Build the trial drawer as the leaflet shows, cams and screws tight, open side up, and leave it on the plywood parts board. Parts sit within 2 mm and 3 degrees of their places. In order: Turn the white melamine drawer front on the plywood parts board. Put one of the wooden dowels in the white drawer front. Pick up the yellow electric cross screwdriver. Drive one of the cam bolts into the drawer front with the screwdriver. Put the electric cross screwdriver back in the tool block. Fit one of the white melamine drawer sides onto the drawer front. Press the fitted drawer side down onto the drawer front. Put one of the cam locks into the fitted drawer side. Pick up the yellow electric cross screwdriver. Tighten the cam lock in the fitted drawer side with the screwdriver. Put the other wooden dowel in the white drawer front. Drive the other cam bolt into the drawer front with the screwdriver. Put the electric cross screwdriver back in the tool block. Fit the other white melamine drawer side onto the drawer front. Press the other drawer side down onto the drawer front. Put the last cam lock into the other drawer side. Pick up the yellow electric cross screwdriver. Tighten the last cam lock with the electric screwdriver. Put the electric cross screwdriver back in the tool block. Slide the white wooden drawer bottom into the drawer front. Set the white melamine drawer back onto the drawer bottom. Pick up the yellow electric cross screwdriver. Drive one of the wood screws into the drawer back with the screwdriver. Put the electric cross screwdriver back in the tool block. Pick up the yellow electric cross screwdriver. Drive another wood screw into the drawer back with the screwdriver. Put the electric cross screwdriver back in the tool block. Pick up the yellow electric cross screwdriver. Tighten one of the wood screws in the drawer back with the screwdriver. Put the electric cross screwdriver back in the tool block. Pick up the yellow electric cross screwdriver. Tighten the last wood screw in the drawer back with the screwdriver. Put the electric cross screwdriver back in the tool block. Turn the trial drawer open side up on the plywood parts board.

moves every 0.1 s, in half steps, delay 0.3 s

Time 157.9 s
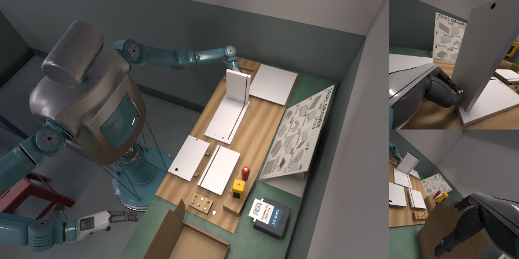C558 R423717297541591510588458522096t515488623i521606624m504606625e314680302 L531780472464556426410500544003t515467624i516443626m506456565e460742502

L499494494519500491500t502493498i500505498
L499494494517500493500
L498496496512500494500
L498498496t501495499i500503500m500500501
L500498497501500498500t502495499m500500502
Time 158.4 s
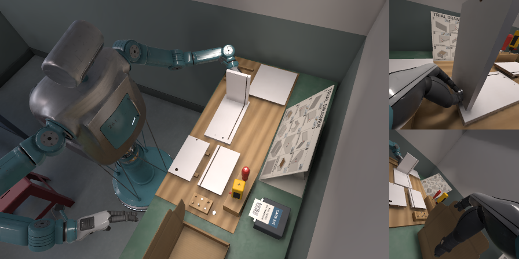C558 R423717297541591510588458522096t515488623i521606624m504606625e314680302 L530780471467568434410500545003t516467624i516443625m506456565e456745504

Lm500500503
hold
Lt502494498i501505498
Lt502493498
Lt502495499i501504499m500500499
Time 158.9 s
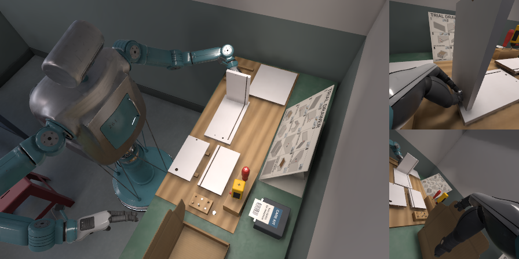C558 R423717297541591510588458522096t515488623i521606624m504606625e314680302 L530780471469571437410500545003t515467624i516442626m506456567e454745506

Lt500498500i500501500m500500499
Lt500501500i500499500m500500499
Lt500502500i500498500m500500501
Lt500502500i500498500m500500501
Lt500502500i499497500
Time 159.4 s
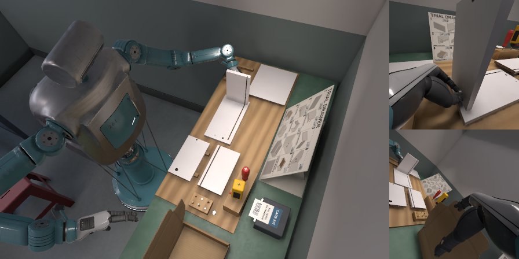C558 R423717297541591510588458522096t515488623i521606624m504606625e314680302 L530780471469571437410501545004t516467625i516442626m506456567e454745506

Lt500506500i499492500m500500501
Lt500508500i499489500m500500502
Lt500509500i499493500
Li500498500m500500502
Lm500500502
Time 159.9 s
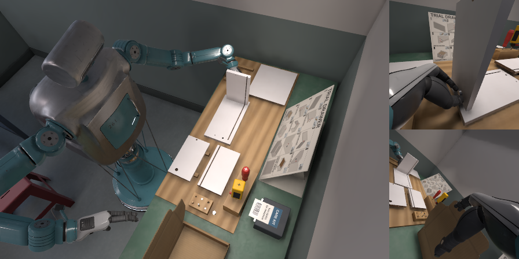C558 R423717297541591510588458522096t515488623i521606624m504606625e314680302 L530780471469571437410500545010t515471625i515437626m506456568e454745506

Lm500500502
Lt501500500m500500502
L504500508t500497500m500501503
L507500517t501494499i501505498
L511498523t501488498i502511497m500500499
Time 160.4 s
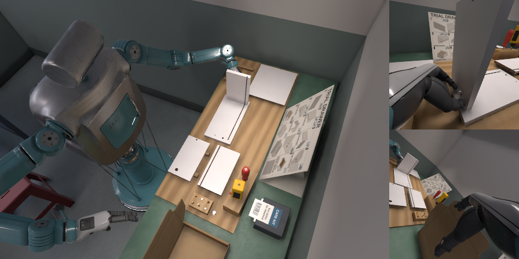C558 R423717297541591510588458522096t515488623i521606624m504606625e314680302 L530780471469571437410500545019t515479624i515433626m507456571e454745506

L513496524t501483496i502517495m500500497
Lt499501501i499497501m500500501
Lt499505501i498491502
L500500500
hold
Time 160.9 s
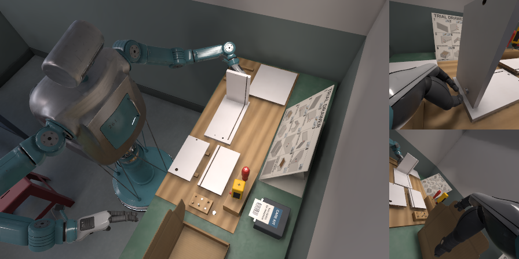C558 R423717297541591510588458522096t515488623i521606624m504606625e314680302 L533779476469571437410501545000t516465622i517445622m507456571e457743506

L500494503
L506460509
L508424516
L508416516
L505432513
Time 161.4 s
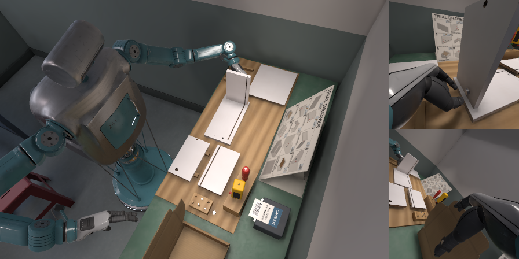C558 R423717297541591510588458522096t515488623i521606624m504606625e314680302 L533778476469571437410500545013t515473624i515434625m507457574e457742506

L503462507
L502486501
L500498500
hold
Lt500500501
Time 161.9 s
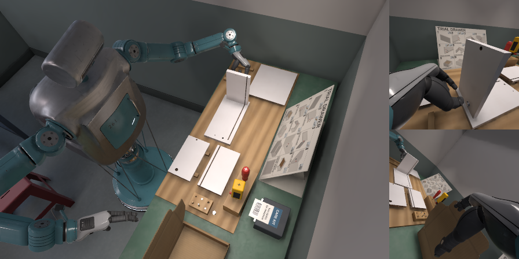C558 R423717297541591510588458522096t515488623i521606624m504606625e314680302 L534762479469571437410500544013t515473624i515434625m507457574e459737510

Lt500504502i500494502m499500504
Lt500516503i501481503m498495523
Lt500529501i501470501m497472544
Lt500533498i504469498m499448545
Lt500526496i503478496m501448529
Lm499461509
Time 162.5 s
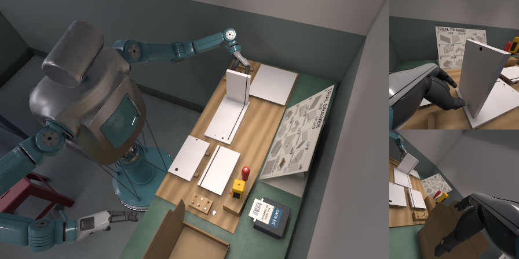C558 R423717297541591510588458522096t515488623i521606624m504606625e314680302 L534762479469571437410500545028t515482626i516422628m504456587e459737510

Li503495498m500480500
hold
L498492499503498500500t501498501i501503501m500503500
L486446495506494495500t501492501i500506500m500511500
L474398491511492491500t500488501i500510500m500512500
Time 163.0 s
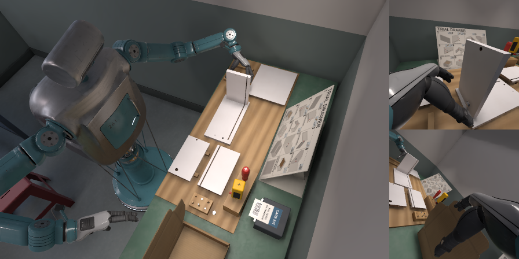C558 R423717297541591510588458522096t515488623i521606624m504606625e314680302 L534762479469571437410500545096t515512623i520396625m505396626e459737510

L466374486514490488500t500487501m500511500
L469376475515494486500t500490501i500502500m500505500
L475390445514508480500i500503500m500504500
L482406418513522475500i500499500m499500500
L490426394513532472500t500495501i500510500m500506500
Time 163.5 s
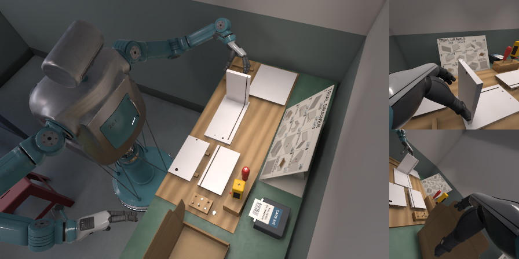C558 R423717297541591510588458522096t515488623i521606624m504606625e314680302 L529741477479579442408504539077t515499626i521408626m505408625e454736516

L493440382512540469500t500501500i500500499m500501500
L494446378512544469500t500493500i500504500m500503500
L495448376512544469500t501475497i500513500m500507499e568476428
L493450375512544469500t500502499i500499500m500498500
L490456373513544468500t500507499m500497500
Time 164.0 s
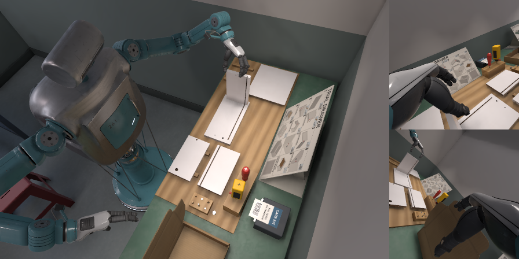C558 R423717297541591510588458522096t515488623i521606624m504606625e314680302 L526720453487590458423518562068t515495626i521412625m504412625e463727515

L477478373520540462500
L463504376523532457500
L450532384527524455500
L442552392529518457500
L436564397530514455500
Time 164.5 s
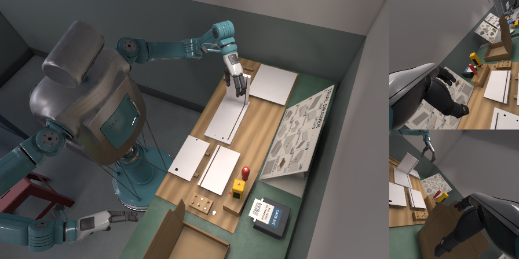C558 R423717297541591510588458522096t515488623i521606624m504606625e314680302 L523711420503597476460523588068t515494624i521411625m504411625e479720494

L436566397530514455500
L436566397530514455500
L437566399530514455500
L441566397528514454500
L448564397523514450500
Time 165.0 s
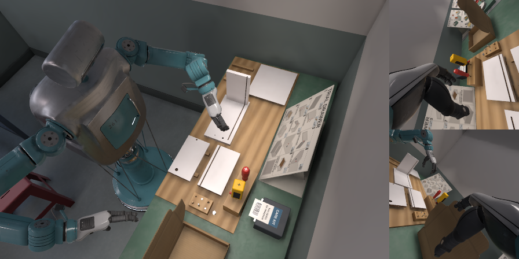C558 R423717297541591510588458522096t515488623i521606624m504606625e314680302 L508726392541591500481508598070t515495624i521411625m504411625e482723476

L466554400514516446500
L485542404503518444500
L502534408496518443500
L511530409492520443500
L515530410490520441500
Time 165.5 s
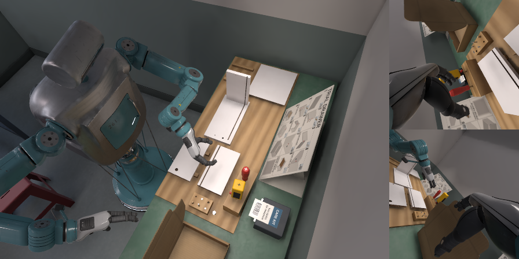C558 R423717297541591510588458522096t515488623i521606624m504606625e314680302 L497740365578562509494493600070t515495624i521410625m504411625e478727452

L516530413491520444500
L515526424492518450500
L514522439493516458500
L510516465496510478500
L505508489
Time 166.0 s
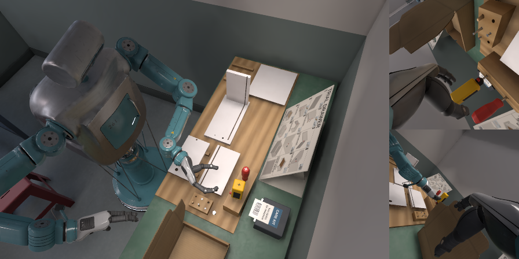C558 R423717297541591510588458522096t515488623i521606624m504606625e314680302 L500746340599515491509499600070t515495624i521410625m504411625e471732440

L506502502500502500500
hold
L504500501500500500500
hold
L506500499
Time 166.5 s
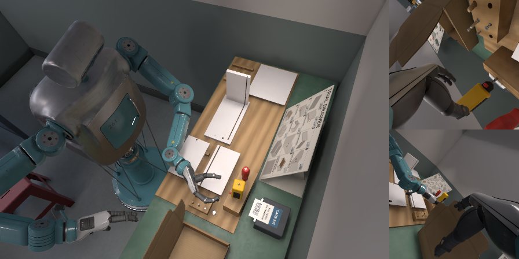C558 R423717297541591510588458522096t515488623i521606624m504606625e314680302 L502748334599500485515500599070t515495624i521410625m504411625e467733435

L534502497500494500500e501488488
L565502492500490500500e499480477
L579502490500490500500
L580500491
L576500493500498500500
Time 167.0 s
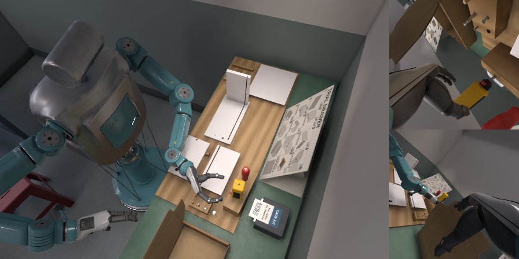C558 R423717297541591510588458522096t515488623i521606624m504606625e314680302 L507748333599500488512500599070t515495624i521410625m504411625e467732434

L568500494
L555502495
L541500497
L521500498
L507500500
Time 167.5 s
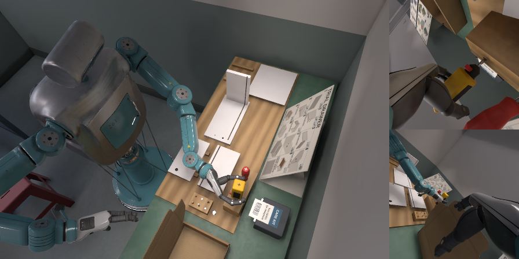C558 R423717297541591510588458522096t515488623i521606624m504606625e314680302 L527748331600499492508500600070t515495624i521410625m504411625e466727428

hold
L500500500
hold
Lt501491500i500507500m500507500
Lt503476500i500520500m500517500
Lt503468500i502516502m499517501
Lt505460491i501524496m500523493
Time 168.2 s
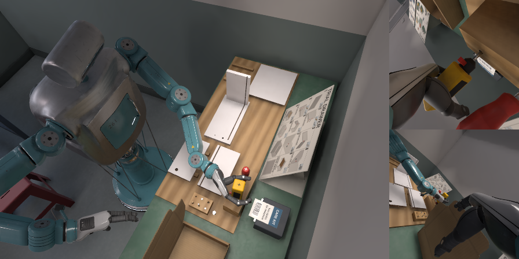C558 R423717297541591510588458522096t515488623i521606624m504606625e314680302 L531748331600500491509500600070t515495624i521410625m504411625e465726426

Lt506457480i500524493m501523491
Lt507459473i499524492m501522489
Lt506464469i498522490m501519487
Lt506467467i498522490m500518485
Lt505468467m501516485
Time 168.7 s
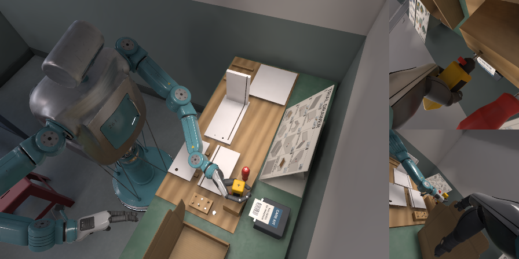C558 R423717297541591510588458522096t515488623i521606624m504606625e314680302 L531748331600500491509500600005t520457620i522435624m504438620e465726426

Lt506470466i498520489m499514484
Lt505471466i497520489m498513484
Lt505471468m498512483
hold
Lt505472469i499519490m501511484
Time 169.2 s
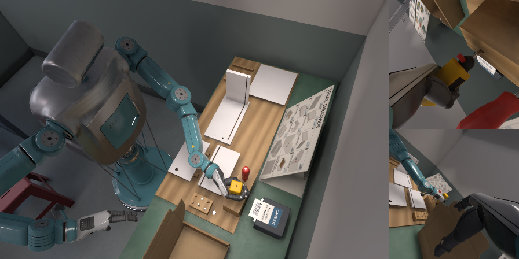C558 R423717297541591510588458522096t515488623i521606624m504606625e314680302 L531748331600500492508500600000t521450611i523441619m505456606e465725426

Li499519489m501511485
Lt505473469
Rt509505502i500504498m500501500 Lt505475472i500520488m500510487
Rt540530500i501512494m500511498
Rt559560485i504528483m500524495 Li498518489
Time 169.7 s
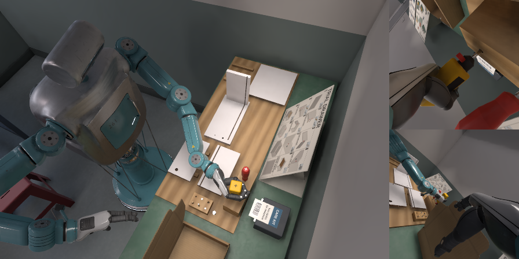C558 R423717297541591510588458522096t515488623i521606624m504606625e314680302 L531748331600500492508500600000t520447606i520442618m505458600e465725426

Rt550585465i505536474m500538483
Rt509590452i505530476m500534480
Rt484564463i503515486m500518487
Rt482530482i501504495m500508492
Rt487509497i498494506m500499500
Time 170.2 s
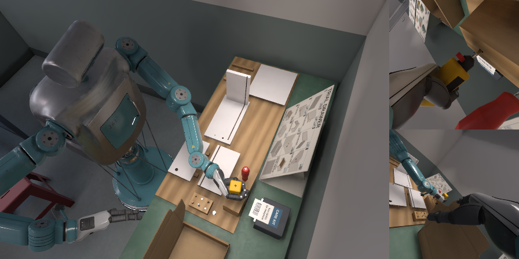C558 R423717297541591510588458522076t574539612i524628612m504630620e314680302 L531748331600500492508501600000t520446601i521446615m505458599e465725426

Rt495492507i492471522m500476514
Rt490478512i490440528m500422513
Rt481464511i493421518m502400478
Rt469455500i498438505m502422458
Rt472463496i500465497
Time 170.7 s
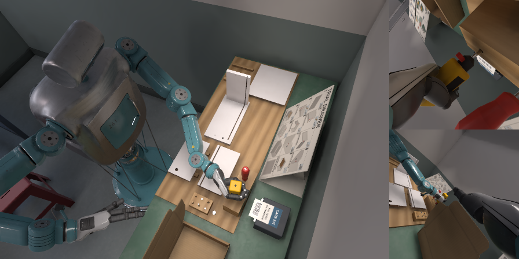C558 R423717297541591510588458522024t559600578i524632609m504644609e314680302 L531748331600500492508501600000t520446601i521446615m505458599e465726425

Rt481478494
Rt490489498i500496499m501498493
Rt496496497i500497499m500501496
Rt498497497i501496499m500500495
hold
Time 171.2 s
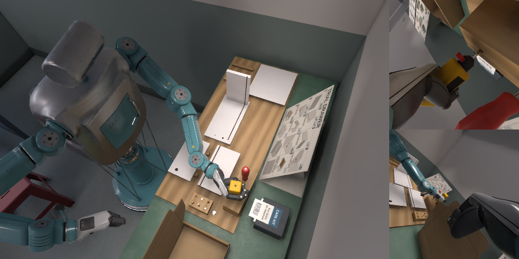C558 R423717297541591510588458522000t526549584i517552626m506544580e314680302 L531748331600500492508501600000t520446601i521446615m505458599e465726425

hold
hold
hold
hold
hold
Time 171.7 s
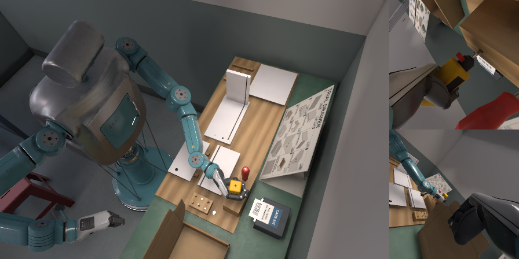C558 R423717297541591510588458522000t521544580i517548625m506543574e314680302 L531748331600500492508501600000t520446600i521446615m505458599e465726425

hold
hold
hold
hold
hold
